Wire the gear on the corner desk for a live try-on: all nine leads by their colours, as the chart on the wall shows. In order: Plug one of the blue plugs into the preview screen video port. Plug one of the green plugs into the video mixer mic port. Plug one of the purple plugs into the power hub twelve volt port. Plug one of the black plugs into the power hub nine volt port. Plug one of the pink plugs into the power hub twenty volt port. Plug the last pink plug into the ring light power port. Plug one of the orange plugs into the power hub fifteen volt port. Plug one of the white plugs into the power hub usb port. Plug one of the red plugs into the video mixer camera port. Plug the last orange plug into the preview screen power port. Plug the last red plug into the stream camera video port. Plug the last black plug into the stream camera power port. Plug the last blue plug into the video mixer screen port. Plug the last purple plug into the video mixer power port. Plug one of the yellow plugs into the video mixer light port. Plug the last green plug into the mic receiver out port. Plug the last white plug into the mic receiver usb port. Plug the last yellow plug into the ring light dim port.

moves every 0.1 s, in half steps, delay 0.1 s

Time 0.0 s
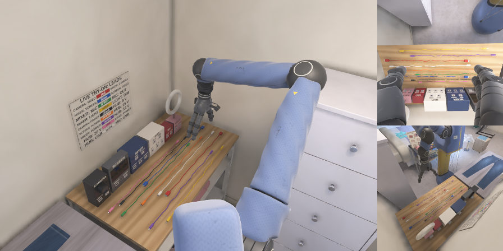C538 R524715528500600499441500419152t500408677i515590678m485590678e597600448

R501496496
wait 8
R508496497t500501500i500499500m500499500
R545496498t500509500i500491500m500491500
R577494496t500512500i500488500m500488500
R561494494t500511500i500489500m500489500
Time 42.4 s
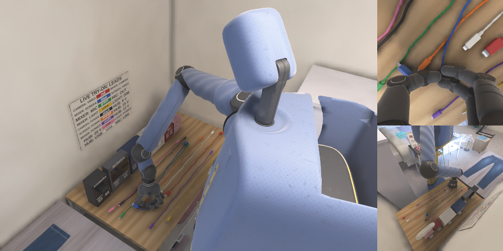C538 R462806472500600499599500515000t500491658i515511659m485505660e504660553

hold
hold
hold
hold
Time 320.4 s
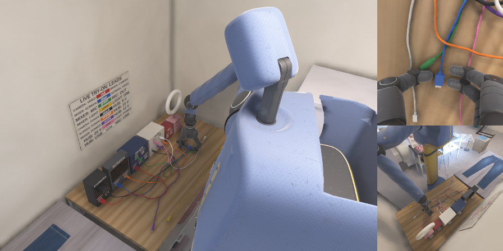C538 R513805585501600501407500536031t500473659i515528662m485526660e583637565

Rt500502500i500496499m500498500
Rt500505500i500494499m500495500
Rm500495500
Ri500494500m500495500
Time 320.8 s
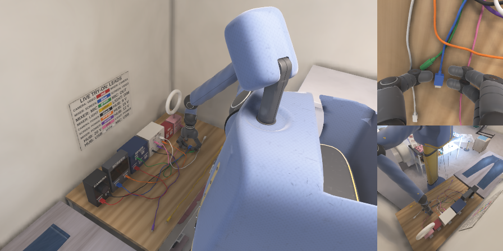C538 R513805585501600501407501536027t500475659i515524661m485524660e583637566

Rt500503500i500495500m500495500
Ri500495500m500495500
Rt500503500i500495500m500495500
Rt500499500i500495500m500499500
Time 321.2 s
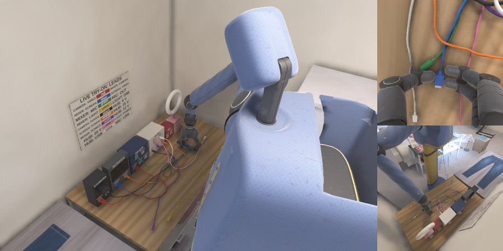C538 R513805585501600501407501536017t500479659i515518660m485518661e583637566

Ri500495500
Ri500495499
Ri500495499m500500499
Ri500495500
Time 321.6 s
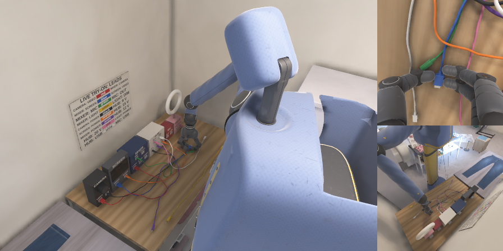C538 R513805585501600501407501536014t500478659i515512660m485517661e583637566

Ri500495500
R501494496i500495500
Ri500494500
R502496498t500503499i500499499
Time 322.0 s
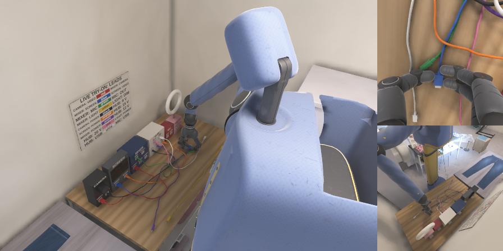C538 R513805584501600501407501536013t500477659i515508661m485517660e583637566

Rt500505498i500498498m500498499
Rt500507498i500498498m500496499
Ri500497498
R500498498
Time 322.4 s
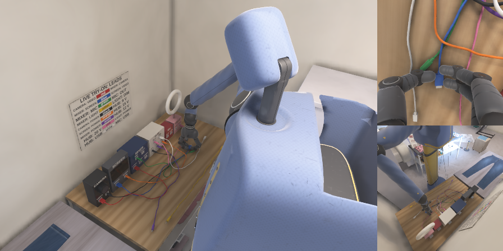C538 R513805584501600501407501536010t500479658i515507660m485517660e583636565

R500500498i500496498
Rt500505498
hold
hold
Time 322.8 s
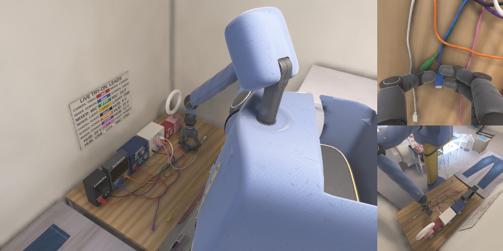C538 R513805584501600501407500536010t500480659i515507661m485517660e583637566

hold
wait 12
R500494498
R500490498
R500484498
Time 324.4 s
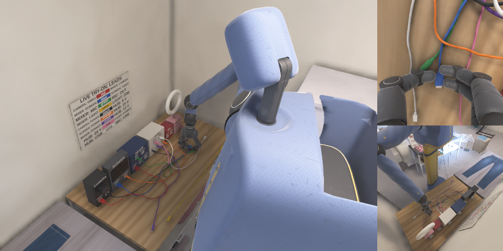C538 R513805584501600501407500536010t500480659i515507661m485517660e583636566

R502478496
R502474496
R502474498
R500480498
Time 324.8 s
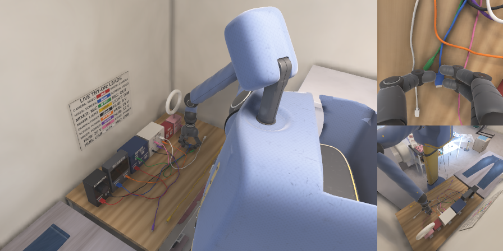C538 R513801584501600501407500536009t500480659i515508661m485516660e585634565

hold
hold
R499480496500498498500
R497460492502494500500t500509496i500492495m500493497
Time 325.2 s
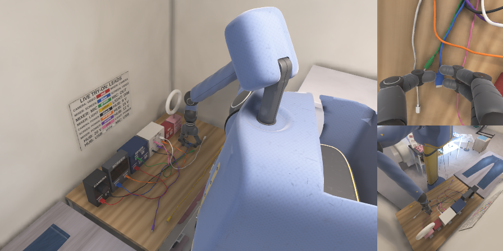C538 R513799584501600501407500536009t500480659i515508661m485516660e585633565

R488444484504484502500t500515492i500487492m500488494
R477436475504474502500t500519489i500484490m500485492
R464436465504468502500m500485492
R455446456504466502500t500519488i500483489m500484492
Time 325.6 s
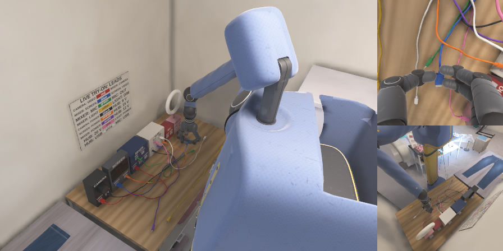C538 R510789582500600503403499525008t500481659i515507661m485516660e589628565

R448462447503464504500
R445476442505464505500
R442484438505462507500t500517490i500484490m500485492
R442488436503462506500t500519489i500483489m500483491
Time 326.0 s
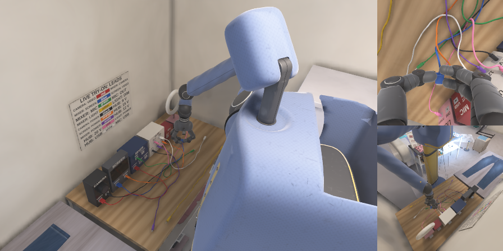C538 R499781572496600506400496499007t500482659i515507661m485516661e589627565

R444492438501464506500
R444494438501464506500
R442496436503464506500
R444498436503464506500e465526504
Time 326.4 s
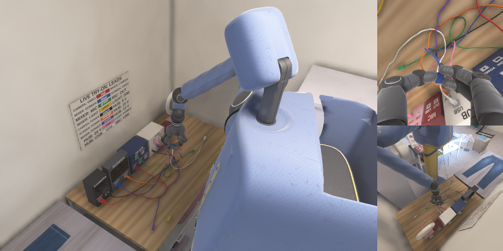C538 R486780559489599506405492471007t500482659i515507662m485516661e584632566

R444502438501464506500e463526503
R438504435501460508500e461526503
R440510436501462508500
R445518442499464508500
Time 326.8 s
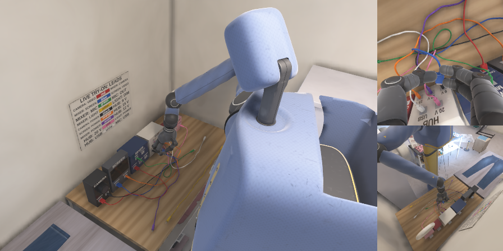C538 R474781546484599504416488446007t500482659i515507662m485516661e577637567

R450532447499462506500
R456544454499462506500
R458554466499466508500
R462556481499470506500
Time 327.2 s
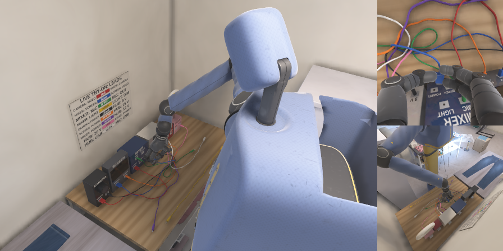C538 R461789534478598497438484423007t500482659i515507662m485516661e566648566

R466538496499480504500
R471518506499490504500
R481504508500496502500t500518489i500484489
R489502505t500515492i500486492m500486493
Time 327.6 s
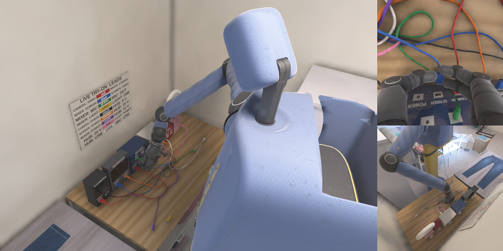C538 R454797534476597494449482416007t500482659i515507662m485516661e561652565

Rt500514492
hold
hold
hold
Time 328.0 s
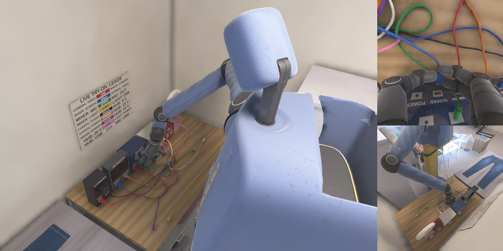C538 R453798534476597494449482416007t500482659i515507662m485516661e560653565

R500496498
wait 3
R500496498512500500500
R500492500524500499500
R498490498529502498500t500516491i500486491
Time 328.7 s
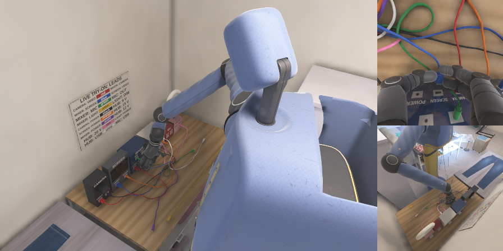C538 R452797535477597502449489415007t500482659i515507662m485516661e559654565

R498492498525504497500t500517490i500484490m500484492
R499494496518502498500t500519488i500483488m500483490
R500494498512500500500t500519489i500483489m500483491
R500496498t500517490i500485490m500485492
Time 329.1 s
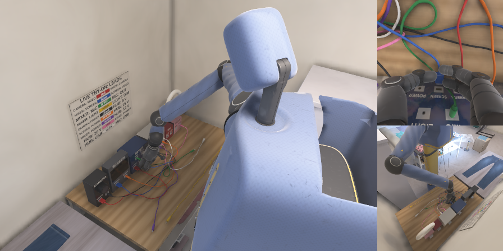C538 R452796535478597515448501415007t500482659i515506662m485516662e556656565

Rt500515491i500486491m500486493
hold
hold
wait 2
R494494501
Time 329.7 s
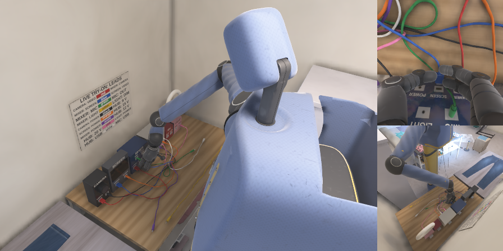C538 R452796535478596516448502415007t500482660i515507662m485516662e555656565

R487492504
R485494506
R485496506
R489498505
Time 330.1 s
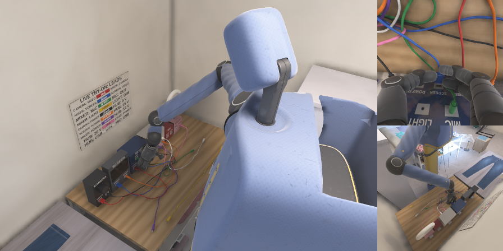C538 R449796537478596516448502415007t500482660i515507662m485516662e554656565

R494498503
R496498501
R496498499
R496498499e494496501
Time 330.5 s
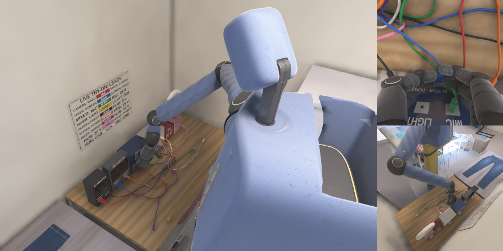C538 R448796538478596516448502415007t500482660i515506662m485516662e553657564

R494498501t500517490i500485490m500485492
R494496503t500519489i500484489m500483491
R494496501t500520488i500482488m500482490
hold
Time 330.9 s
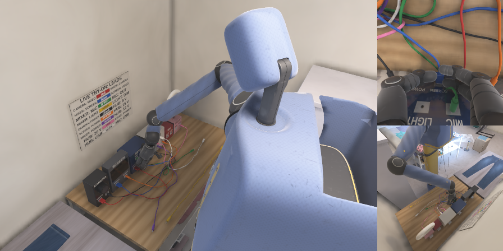C538 R448796538478596516448502415007t500482660i515506662m485516662e552657564

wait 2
R492496503
R487496504
R485496504
R485496506
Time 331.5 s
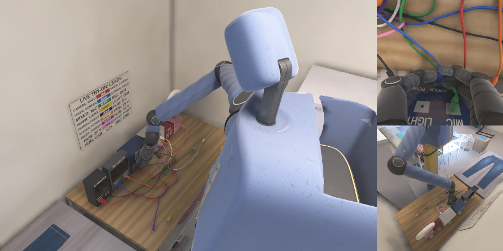C538 R447796538479596516448502415007t500482660i515506663m485516662e552657564

R483496508
R481496508
hold
hold
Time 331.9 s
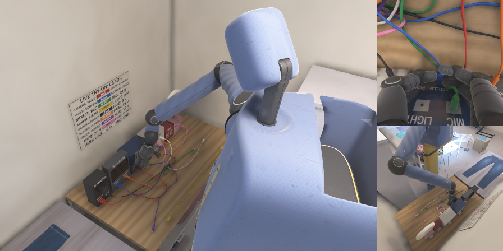C538 R446796539479596515448502415007t500482660i515506663m485516662e551657564

hold
R492496501t500518489i500485489m500484491
R496496499t500507495i500499494m500494495
R498496498t500495498i500515498m500506498
R501496496t500491500i500516498m500510499
